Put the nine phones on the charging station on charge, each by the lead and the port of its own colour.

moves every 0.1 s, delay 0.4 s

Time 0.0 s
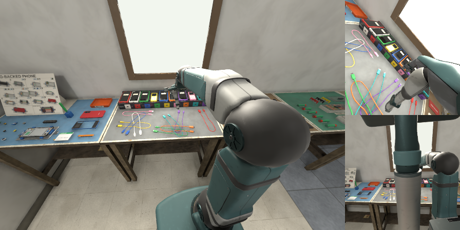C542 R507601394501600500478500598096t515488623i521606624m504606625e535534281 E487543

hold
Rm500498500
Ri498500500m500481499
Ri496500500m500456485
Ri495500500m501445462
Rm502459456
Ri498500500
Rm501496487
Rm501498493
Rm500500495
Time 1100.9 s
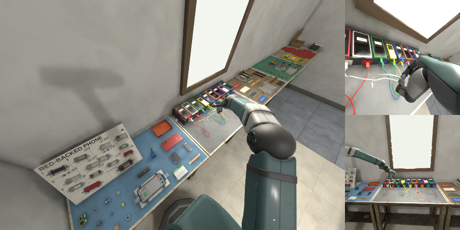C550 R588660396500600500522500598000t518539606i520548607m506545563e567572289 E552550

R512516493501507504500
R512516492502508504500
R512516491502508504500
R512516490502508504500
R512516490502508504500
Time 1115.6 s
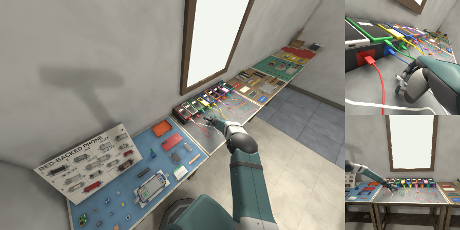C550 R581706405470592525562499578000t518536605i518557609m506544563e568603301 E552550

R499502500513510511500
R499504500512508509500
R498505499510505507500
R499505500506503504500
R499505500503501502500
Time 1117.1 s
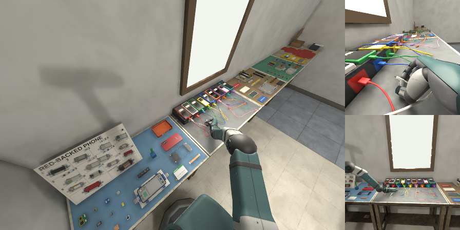C550 R580706406459566563582498556000t518536605i518557609m506544563e568606301 E552550

hold
R500500500
hold
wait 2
Ri502489494m500501500
Rt501506498i502492495m500500502
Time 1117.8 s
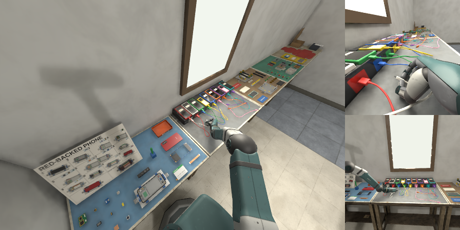C550 R580706406459567562582498557000t518536605i518557609m506544563e568605301 E552550

Rt500501500i500499497m500499506
Rt500495502i500505498m500498508
Rt500494503i499507499m500500506
Rt499494502i499506500m500500502
Rt499497500m500500502
Rt500499499m500500504
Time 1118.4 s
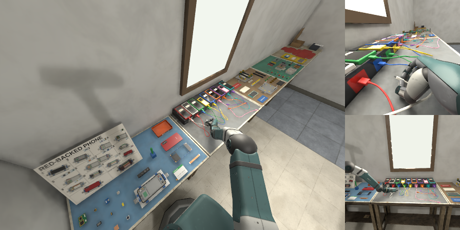C550 R580706406459567562582498557001t518535606i518559608m507543568e568605301 E552550

Ri500499500
R500501500i500499500
R500502500499500500500
R499502500
hold
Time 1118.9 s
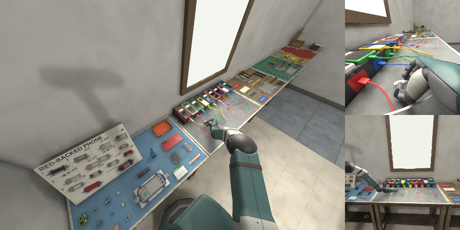C550 R580706406459566562582498557009t517530607i518564608m507543574e568605301 E552550

R500501500
hold
Rt500501500
R500500500499500500500
R500500500495498497500m499500500
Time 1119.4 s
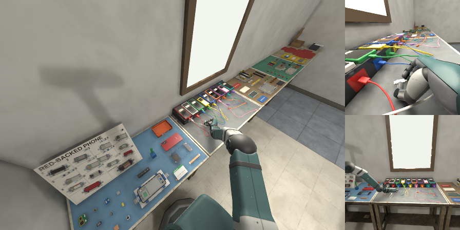C550 R580706406459567562582498557009t518530607i518564608m507543574e568606301 E552550

R500499501491495494500
R500499501489493491500
R500498501489491491500
R500499501489491491500
R500499501489490491500
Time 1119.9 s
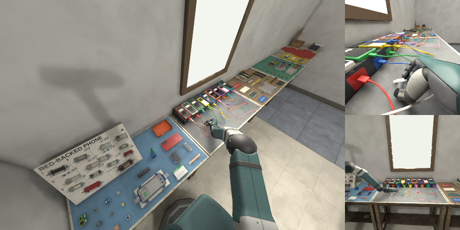C550 R580707406460573556580499560008t518530607i518564608m506543574e568605301 E552550

R500499501490489490500
R500499501491489490500
R500500501492489491500
R500500501493490492500
R500501501495493495500
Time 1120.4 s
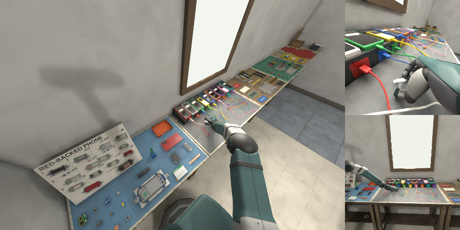C550 R580707406466588534569499573008t518530607i518564608m506543574e568604301 E552550

R500503500
R500503500
hold
hold
R501501500498495496500
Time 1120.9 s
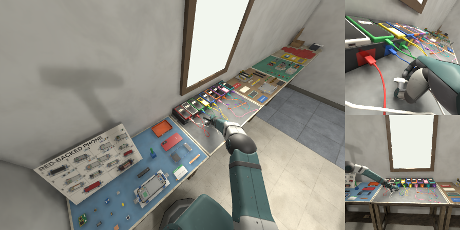C550 R580708406472594520558500582008t518531606i518564608m506543574e568606301 E552550

R501501501495490492500t500499500
R500500501495487491500t499499500
R500500501495487490500
R500499501496487490500
R500499501496487491500
R500499501496487491500
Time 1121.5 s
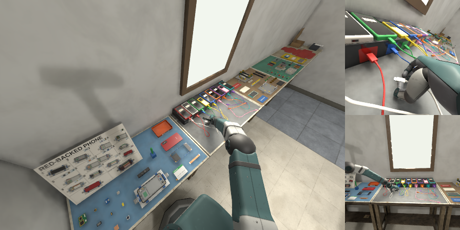C550 R581708406478597513550500587008t518530606i518564608m506543574e568607301 E552550

R500499501497487491500
R500500501499490493500
R500502500500494496500
R500502500500497498500
hold
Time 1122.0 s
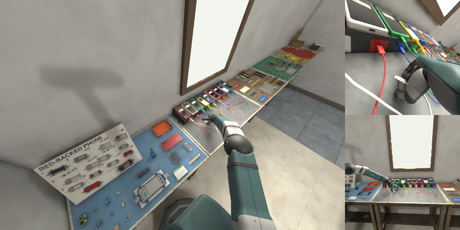C550 R581708406494600501526500597009t517530606i518564608m506543574e567610302 E552550

hold
Rt500505500i500496500
R500504499
R500505499i500496500
R500506499i500496500
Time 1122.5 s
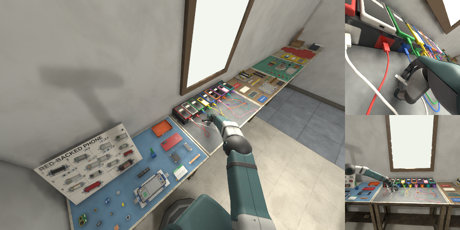C550 R582708406499600501520499598009t517530606i518563607m506543574e567610302 E552550

R500507499
R500508499t500502501i500496501
Rt500497501i500496501
Rt500499500i500499500
Rt501504498i501496498m501500498
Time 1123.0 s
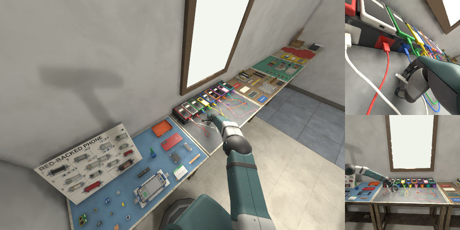C550 R582708406499600502520499598003t517534606i518560607m506543574e567611302 E552550

R499509497t501508497i501493497m501500497
R499509497t501509496i501492496m500500497
Ri501492497m500500497
Rt501507497m500500497
Ri501493498m500500497
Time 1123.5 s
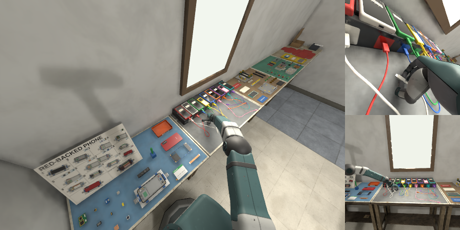C550 R582708407499600502520499598002t517535605i519559606m506543573e567611302 E552550

Rm500500497
R500501500500500500500
R499501498500502502500m500500497
R499502496499505504500
R499501495500509507500t501507497i501492497m500500497
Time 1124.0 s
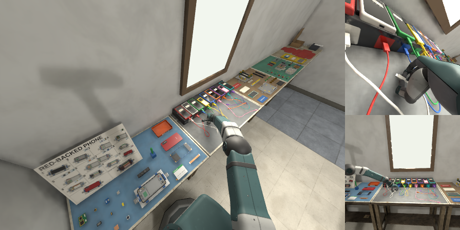C550 R582708407499600502520498598000t517536605i519558606m506543568e567611302 E552550

R499501496501512509500
R500501497503514510500
R500501497504514510500m500501499
R500501497505514511500
R499501498505515511500
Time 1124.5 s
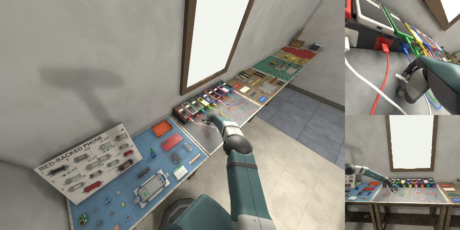C550 R581708405490599504531500595000t517536605i518558607m506543564e567609301 E552550

R499501498506514511500
R499501498507514511500
R499502498508514511500
R499502498509513511500
R499502498510512511500
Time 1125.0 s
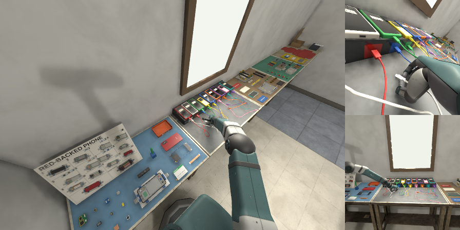C550 R580708405474595517554499584000t517536605i518558607m506544563e567605301 E552550

R499502498510512511500
R498503498511511511500
R498503498512510510500
R498503498513509510500
R498504499513508510500
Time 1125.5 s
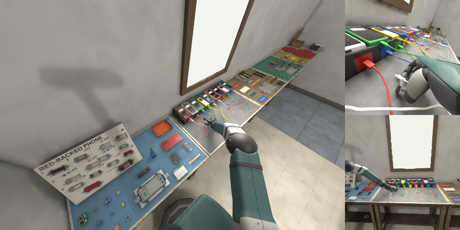C550 R579708405463584539572499569000t517536605i518558607m506544563e568603301 E552550

R498505499509506508500
R498507499505503505500
R498507499503501502500
hold
hold
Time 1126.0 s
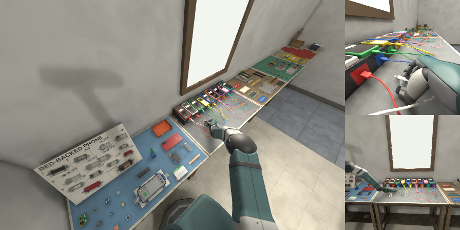C550 R578707405458568560582499558000t517537604i518558607m506544563e567606301 E552550

R499507499500503505500t502509497i502490495m500501500
R500507498501505509500t502510496i502488494
R500507498500504507500t502511495
hold
hold
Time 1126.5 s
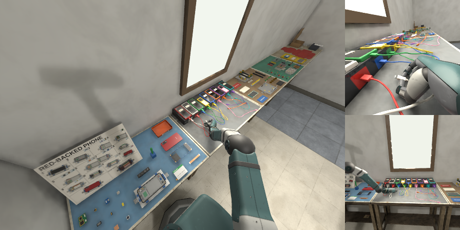C550 R578707406457563565583500555000t517537605i518558607m506545563e567607302 E552550

hold
hold
hold
hold
hold
hold
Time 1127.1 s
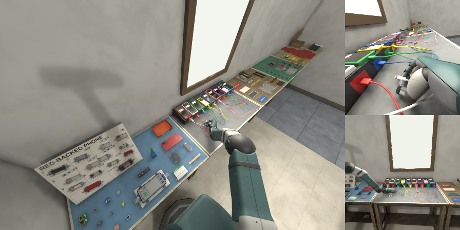C550 R579707406457561566585503553000t516537605i518558607m506545562e568607301 E552550

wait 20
R499504497501500500500
R500499497502499497500
R500493499500498496500
R501487501497497496500
R506480504494497495500
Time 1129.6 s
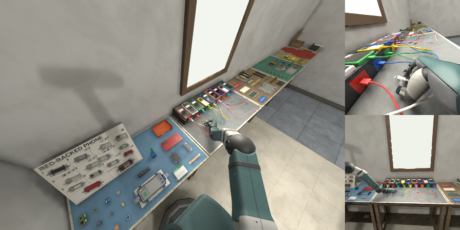C550 R579707406457561566585503553000t516537605i519558607m506545562e568606301 E552550

R511476506491497494500
R513474509491497494500
R513475511492497494500
R513477514493497495500
R513479516495497496500
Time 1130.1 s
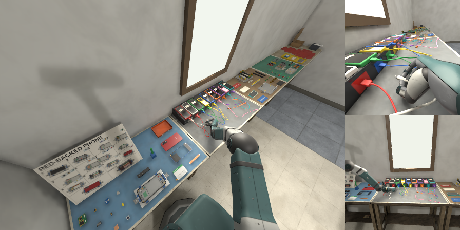C550 R581700406459569559582499557000t517537605i519558608m506545563e569599300 E552550

R508488510497499498500
hold
R501500500
hold
B499500500
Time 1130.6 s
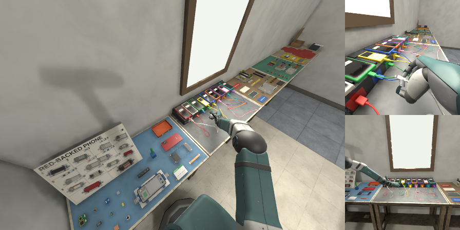C550 R587690411462578550579500561000t517537605i519558608m506545563e570596298 E552550

B490500500
B475500500
B460500500
B453500501
B454500501
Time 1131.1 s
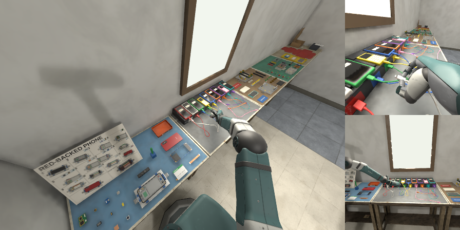C550 R587690411462578549579500561000t517537605i519558608m506545563e570596298 E552550

B464500501
B480500500
hold
hold
hold
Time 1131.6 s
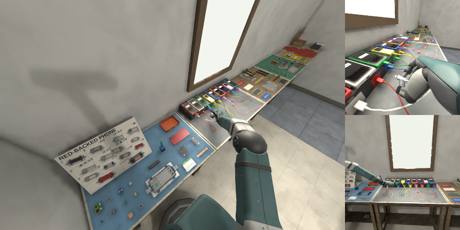C550 R588689412462578550579500561000t517537605i519558608m506545563e571596299 E552550

hold
hold
hold
hold
hold
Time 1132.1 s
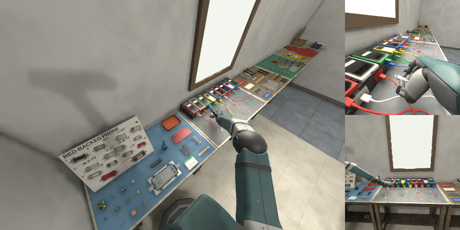C550 R588689412462578550579500561000t517537605i519558608m506545563e571596299 E552550

R494501507500499500500
R489503515500497499500
R485504518500497499500
R486504518500497499500
R486503518501497499500
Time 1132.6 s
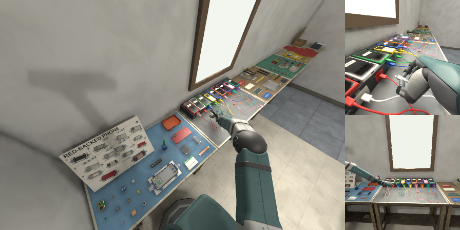C550 R587690413462578549579500561000t517537605i519558608m506545563e570597299 E552550

R487503517501497499500
R491502510
hold
R500500500
R500500500
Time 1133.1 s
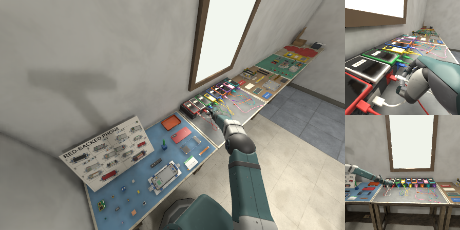C550 R579692422461579547575498566000t517537605i519558608m506545563e567608301 E552550

hold
R502499499500501501500t503514493i503485492
R510499497501503502500t504522486i505479485
R518500494503505503500t505524483i506477482
R523503493504506503500t505524483i506476481
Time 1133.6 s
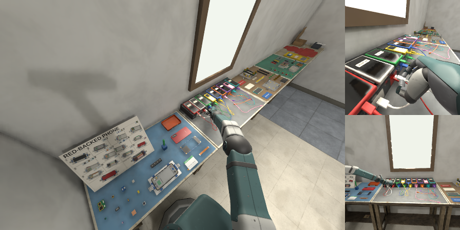C550 R578692423460579547575498566000t517537605i519558608m506545563e566610302 E552550

R523505493504506503500t505524484i506476482
R521510495504506503500
R520514497504506503500
R519518498504505503500
R517518499504504502500
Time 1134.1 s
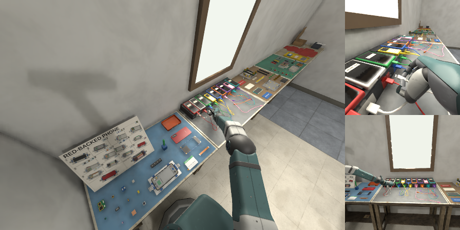C550 R587693421461575554580499559000t517538604i518557608m506545563e570608301 E552550

R513517500504503502500
R508516500503503502500
R503514501
R500512502502501500500
R499509502501500500500
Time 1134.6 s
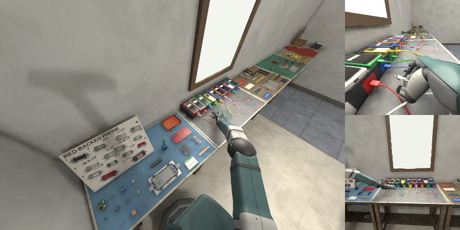C550 R596702420463568563585499552000t516538604i518557608m506545563e573617300 E552550

R499507501
R499503501t504517490i504482488m500499502
Rt502504498i501494496m500498507
Rt501495503i499504500m500500508
Rt501493503i499505500m500498506
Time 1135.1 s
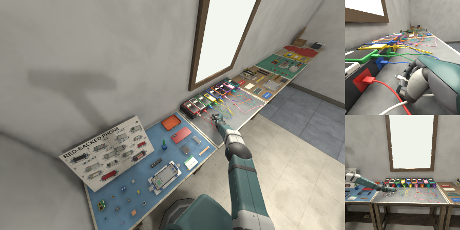C550 R596707421463567564586499551000t516538604i518557608m506545563e573625300 E552550

Rt501494502i499505500m500499504
Rt501495501m500499503
Ri500501500m500500503
Rt500499500i500499500m500501502
Rt500501499m500501502
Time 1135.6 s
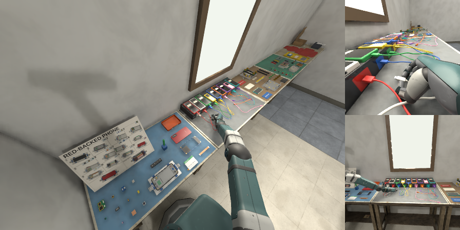C550 R596707421463567564586499551006t518532607i518563608m506543572e573626300 E552550

hold
Rm499501502
hold
hold
Rm500501501
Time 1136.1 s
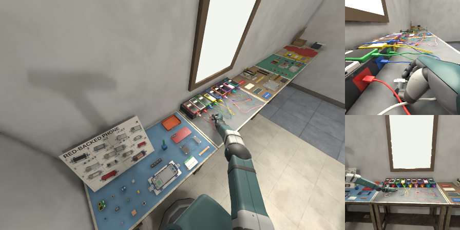C550 R596707421463567564586499551008t518531606i518563608m506543574e573626300 E552550

hold
R500500501499499499500
R499500502496497497500m500501500
R499500502495497496500
R499501502497498498500
R500502501
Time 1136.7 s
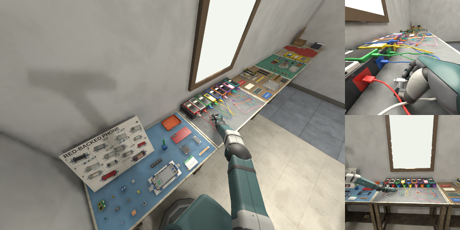C550 R596707421463567564586499551007t518531606i518563608m506544575e573626300 E552550

hold
Rt499501500m500499500
hold
hold
Rt500505500i501495500
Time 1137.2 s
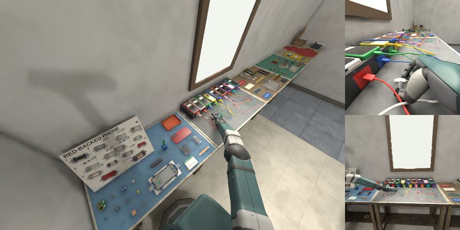C550 R596707422463572559584498554008t518531606i518562608m506544574e573627300 E552550

R500504500
R500507500i501495500
R500509499t499498500i500499500
R500511500t499501499i500497498m500500499
R500512500499500500500t499503498i500495497m500500497
